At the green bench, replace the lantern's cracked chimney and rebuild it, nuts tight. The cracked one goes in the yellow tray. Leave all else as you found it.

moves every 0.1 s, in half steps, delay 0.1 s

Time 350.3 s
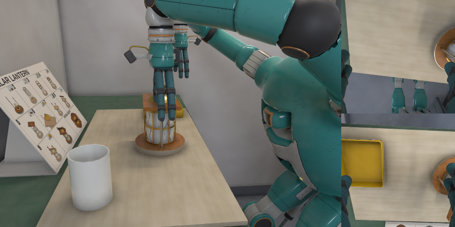C517 R507538516500600499521499402126t500425646i512574647m488574647e544503577 L494541405500600500479500598126t500575645i512426647m488426647e553496360

hold
R500494500 L500494500e496504498
R500480500e492498500 L500478500e492506496
R502462500500500502500e486492499 L502460500500500502500e492498496
R502452502e488482497 L502450500e492488500
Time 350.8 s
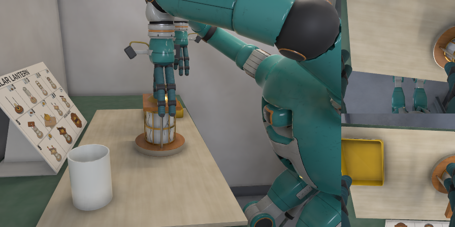C517 R507532516499600499521499402126t500425646i512574647m488574647e543502577 L494535405499600500479500598126t500575645i512426647m488426647e552496359

R502444500e490474495 L502444500e492480506
R500452500e492472494 L500452500e494478506
R500456500e494470496 L500456500e498472506
R500458500500500500500e496468496 L500458500e500470508
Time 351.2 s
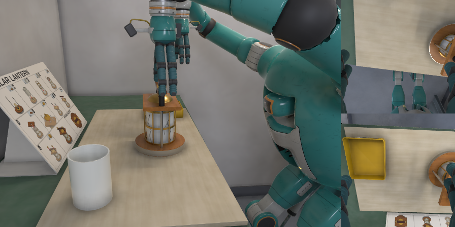C517 R508522516499600499521499402126t500425646i512574647m488574647e541496576 L494525405499600500479500598126t500575645i512426647m488426647e551491361

R500462500e496472496 L498464498e498476508
R498476498e496478498 L498480500e498482506
R496494498500500498500e496488498 L496496500500500498500e496494502
R496504500e496500498 L498506500e494504500
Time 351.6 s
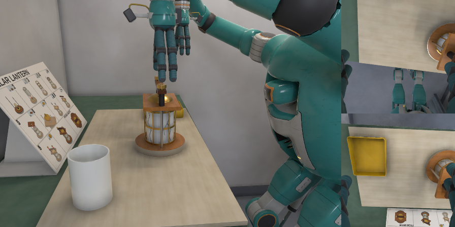C517 R507517516499600499521499402126t500425646i512574647m488574647e540491575 L494519405499600500479500598126t500575645i512426647m488426647e551487362

Re496506498
hold
hold
hold
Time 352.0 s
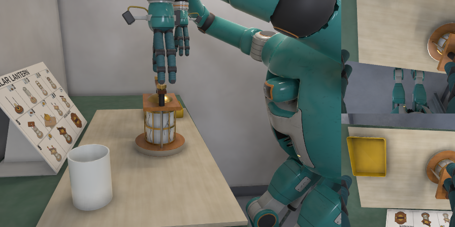C517 R507517516500600499521499402126t500425646i512574647m488574647e540491575 L494521405500600500479500598126t500575645i512426647m488426647e550488362

B504495495
B511487487
B517480479
B520476475
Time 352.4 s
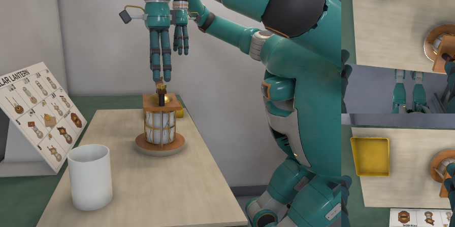C517 R504517523499600499517499401126t500425646i512574647m488574647e539491582 L487520413500600500483500599126t500575645i512426647m488426647e542488368

B519477477
L502498498 B514483483
B506492492
hold
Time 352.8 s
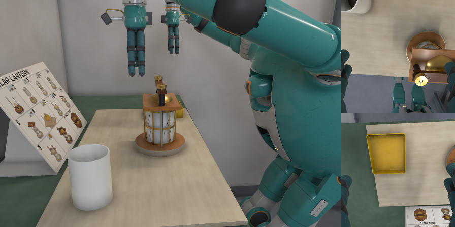C517 R499518537500600499512499401126t500425646i512574647m488574647e538491592 L477521427500600499488501599126t500575645i512426647m488426647e530488379

hold
hold
hold
hold
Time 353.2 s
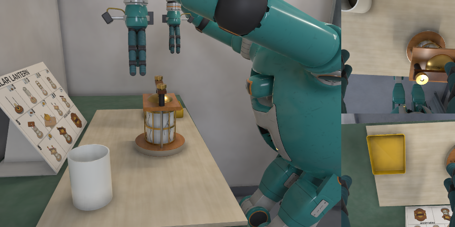C517 R500517535500600499512499401126t500425646i512574647m488574647e538491592 L477520426500600500488500599126t500575645i512426647m488426647e530488378

hold
hold
E506501
E526503
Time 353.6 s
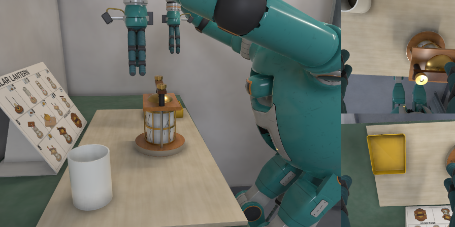C517 R500517536500600499512499401126t500425646i512574647m488574647e538491592 L477520426500600500488500599126t500575645i512426647m488426647e530488378

E550506
E562507
E551506
hold
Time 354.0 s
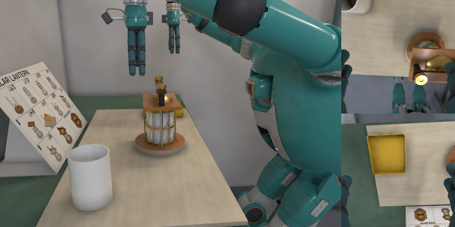C517 R500517536500600499512499401126t500425646i512574647m488574647e538491592 L477520426500600500488500599126t500575645i512426647m488426647e530488378

hold
hold
hold
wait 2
R499502496t500501500i500499500m500499500 L502500500500504500500t500499500i500501500m500501500
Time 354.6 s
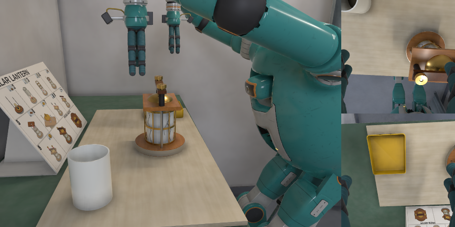C517 R500517536500600499512499401126t500425646i512574647m488574647e538491592 L477520426500600500488500599126t500575645i512426647m488426647e530488378

R496504471t500509500i500491500m500491500e482494484 L507502507500530500500t500491500i500509500m500509500e506484499
R489508442502502498500t500512500i500488500m500488500e466482465 L512504514500560500500t500488500i500512500m500512500e512468498
R486510418502504498500t500511500i500489500m500489500e456470450 L518504518500586500500t500489500i500511500m500511500e514466500
R482512401500504500500t500508499i500490499m500490499e454464438 L522506521502602500500t500492500i500511500m500511500e507486495
